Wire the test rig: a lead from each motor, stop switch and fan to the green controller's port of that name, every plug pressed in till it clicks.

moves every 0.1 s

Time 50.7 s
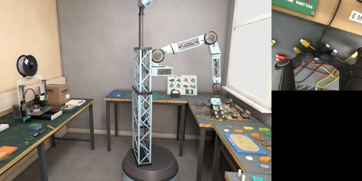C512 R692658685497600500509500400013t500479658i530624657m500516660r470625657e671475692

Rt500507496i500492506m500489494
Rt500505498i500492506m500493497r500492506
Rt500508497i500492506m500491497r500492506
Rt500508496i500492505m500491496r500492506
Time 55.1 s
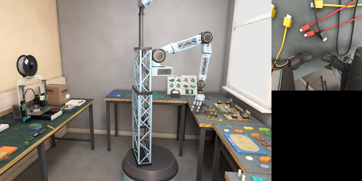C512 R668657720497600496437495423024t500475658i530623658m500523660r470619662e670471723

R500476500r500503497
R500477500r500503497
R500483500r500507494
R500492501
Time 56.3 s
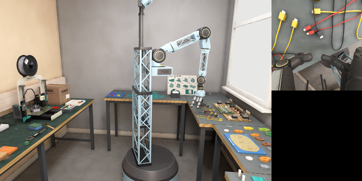C512 R668647720497600496437495423024t500475658i530623659m500523660r470625656e666462725

hold
R505497493501494502500t500501500i500502498m500499500
R510494486502487504500t500501499m500498499r500499501
R515494481504481505500t500503498i500499500m500495498r500495504
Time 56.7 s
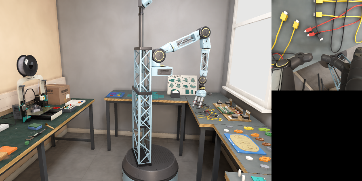C512 R670646718494600497444494417023t500476658i530622659m500522660r470625657e666461724

R516495480505476506500t500501500i500502498m500499500r500499500
R516497479506473507500t500502499i500502498m500497499r500498502
R514501481506474507500t500499501i500505496m500502502r500503498
R510511487504482505500m500502501
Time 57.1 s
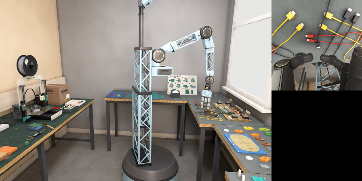C512 R676645709485599501479498402019t500477657i530620661m500520659r470624658e667462714

R504518495503490502500i500505496m500502501r500501499
R500514500502495501500i500502498
R500505500
Rr500502498
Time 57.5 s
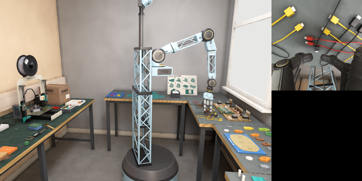C512 R677650708482598502489500401022t500476658i530623659m500521660r470623659e669467711

Ri500503497
R500501500
R500511500499500499500
R500521500499500498500
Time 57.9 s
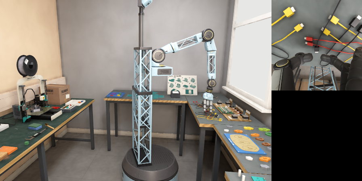C512 R677652708483599502489500401022t500476658i530622659m500521660r470623659e670469711

R500523500
R500518499
R500509499
R500503500
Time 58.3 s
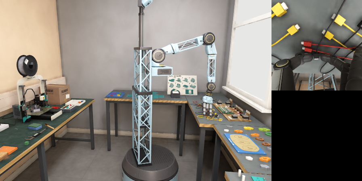C512 R677659708484599501489499401022t500476658i530623658m500521660r470623659e673476711

Ri500502498
Rt500502500m500498500r500502498
Rt500505500m500495500
hold
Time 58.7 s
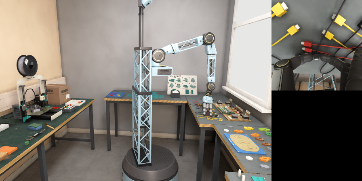C512 R677659708484599501489499401018t500478658i530623658m500520660r470622660e673476712

Rt500504500m500495500
Rt500499500m500499500
Rt500502498i500500499m500495497r500502498
Rt500505497i500496503m500490495r500498502
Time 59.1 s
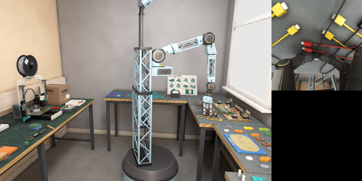C512 R677659708484599501489499401014t500480658i530623659m500517660r470621660e673476712

Rt500508496i500492506m500487493r500494505
Ri500490508m500488494r500492506
Ri500490508r500491506
Ri500490508r500493505
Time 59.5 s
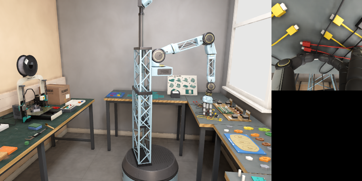C512 R677659707484599500489498401011t500481657i530618662m500515659r470612667e673475713

Rm500488494r500492505
R499501503i500490507r500492505
R500498502
R500494502t500508496r500495503
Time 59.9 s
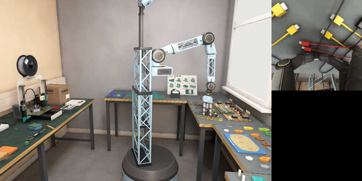C512 R677658707484599499489498401011t500481657i530616665m500515659r470604672e672475713

R500486502
R499480501i500492505r500497502
R499484500i500492505r500498501
hold
